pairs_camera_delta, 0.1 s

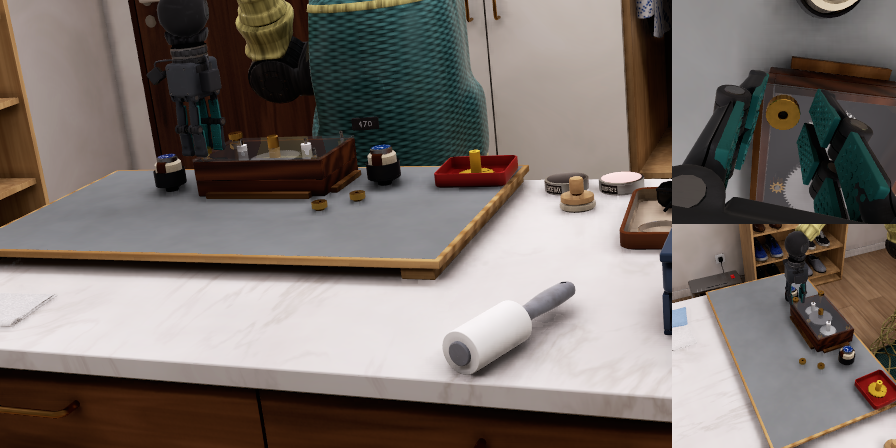R -235 -144 1983, 11 95 29, 55 -30 78, 36. Camera 540, -13 -95 -29

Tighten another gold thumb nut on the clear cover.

position x=-1 y=+1 z=-1 rotation rx=-3.7 ry=-27.5 rz=-8.5
